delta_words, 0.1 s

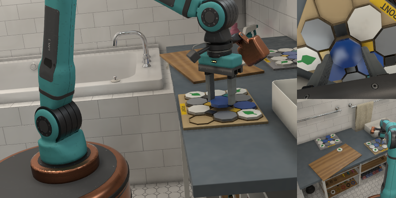R 163 373 1068, 0 100 0, -69 0 73, 57. Camera 415, -3 32 95, 100 9 0

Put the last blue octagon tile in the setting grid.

R down 10 close 10
